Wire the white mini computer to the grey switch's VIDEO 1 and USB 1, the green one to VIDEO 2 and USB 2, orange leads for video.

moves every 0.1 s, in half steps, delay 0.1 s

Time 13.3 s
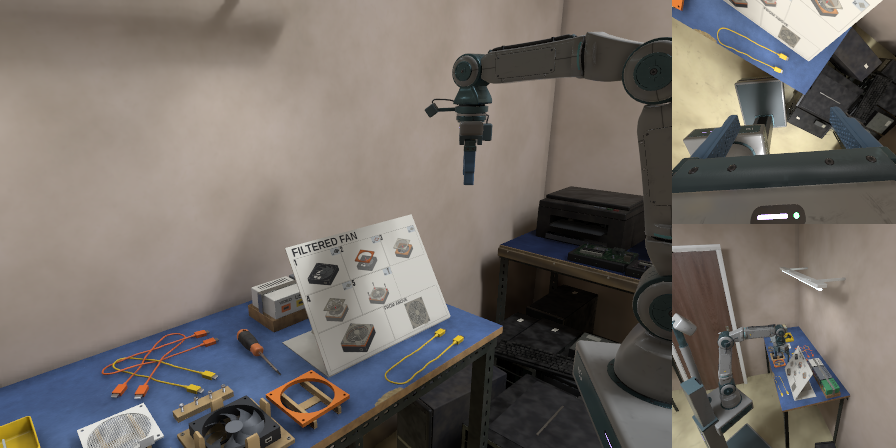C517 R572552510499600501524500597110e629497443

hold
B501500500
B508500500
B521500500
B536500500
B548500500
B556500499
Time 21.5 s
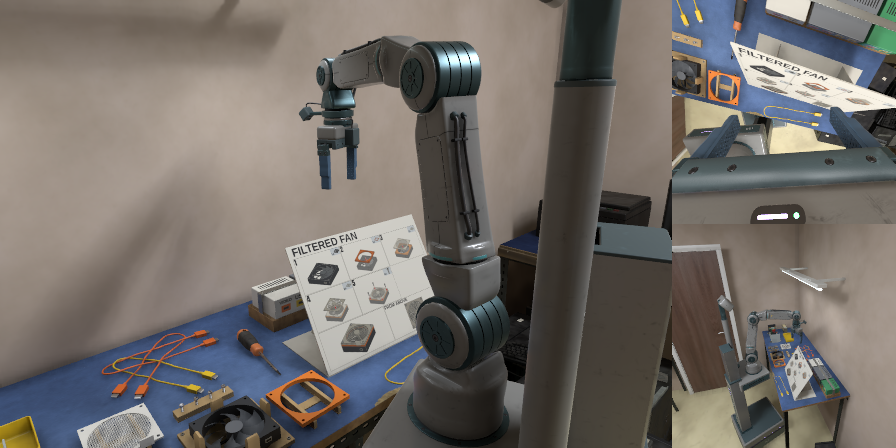C517 R504552512500600501552500585110e538497431

B504499440
B503499446
B503499452
B502499457
B502499462
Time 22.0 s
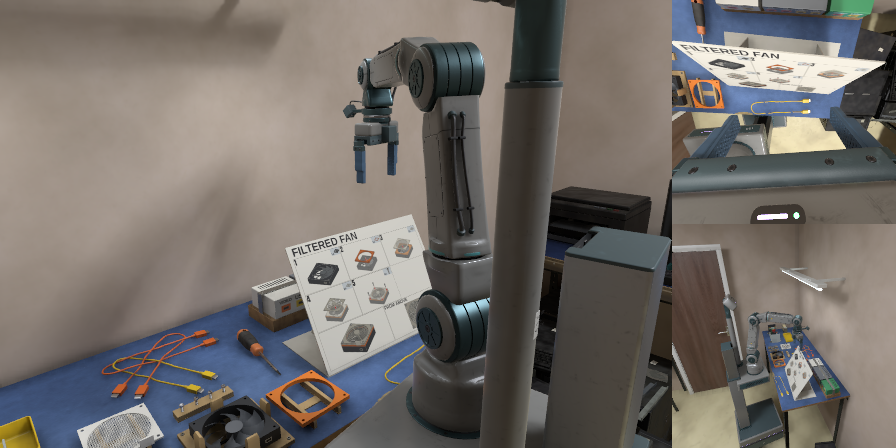C517 R525552522500600501568500573110e542497436

R497500500 B502499469
B502499476
B501499483
B500499490
hold
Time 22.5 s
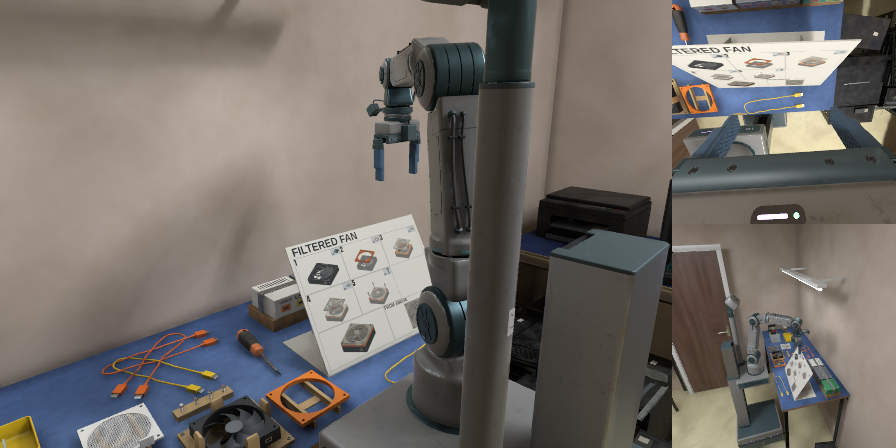C517 R534552525500600501575500566110e543497437

hold
hold
R484514508503520495460 B500500500
R470530515508542489460
R462538519509554484460
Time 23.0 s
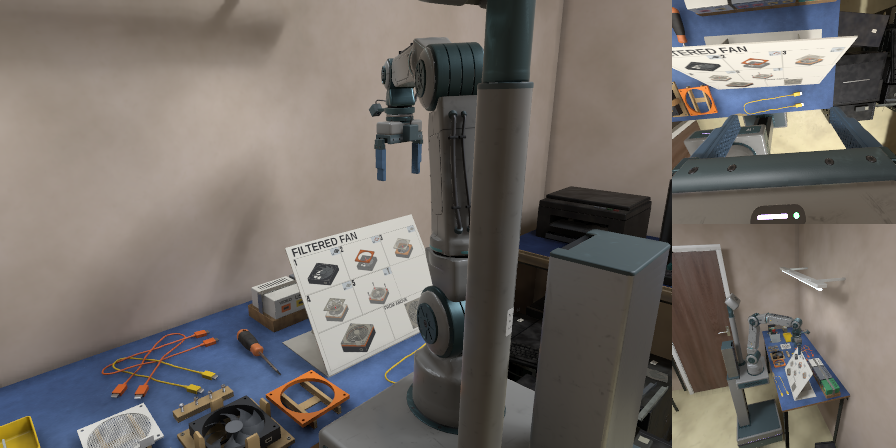C517 R534553526501600502579498562101e543497438

R464536519508560481473
R468532517507564480500
R468532514504566481500
R469530512502566480500
R470530511499566480500
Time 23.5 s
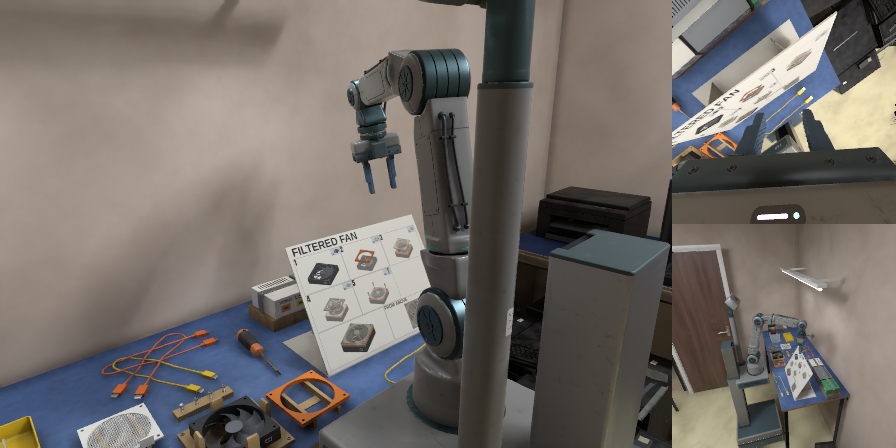C517 R525562530519598502597481512044e537499444

R469530510498566479500
R470530508495566479500
R467530508494564481500
R463532508490564483500
R459536510489564485500
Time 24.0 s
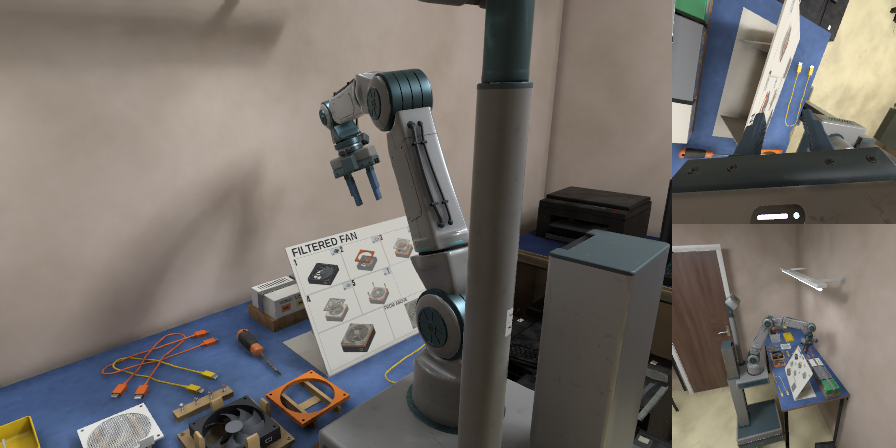C517 R517570533533593483582463457044e525507460

R456538510488558486500
R463532511491538491500
R473522508495518497500
R486510502
R496504502
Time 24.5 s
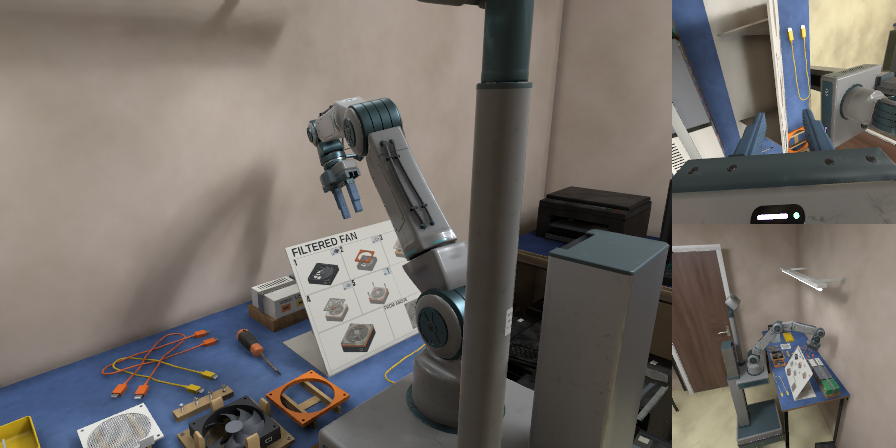C517 R506579535530587462554451432044e515519475

hold
hold
R506518492500500500496
R512536484
R515548479500500500496
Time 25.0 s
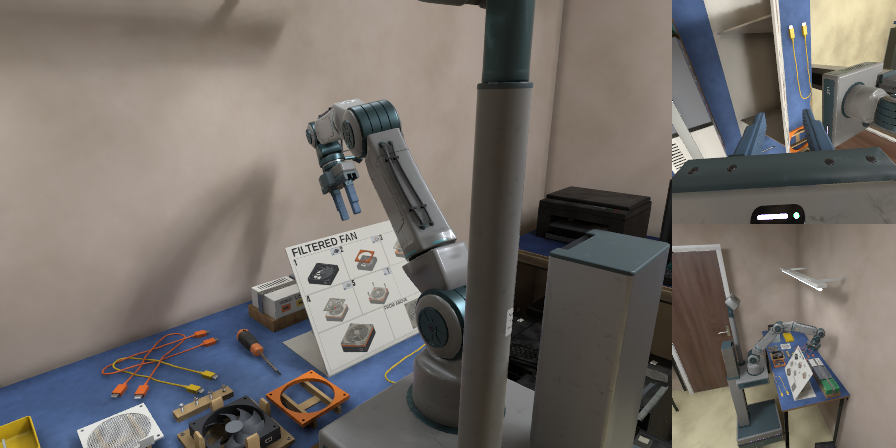C517 R507580535530587462554451432040e516519475

R517550480
R513542485502500501497
R510528490
R505514493
hold
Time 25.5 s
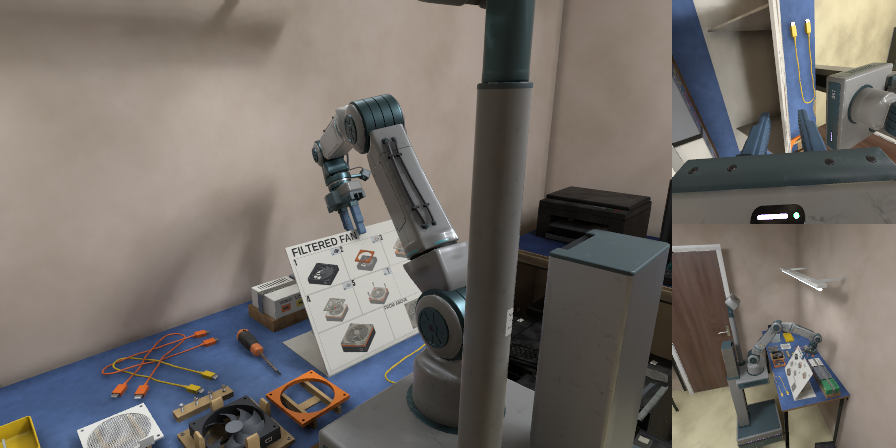C517 R510592530530588462554452431033e517517472

hold
R500498500500500500496
hold
R500500500500500500496
hold
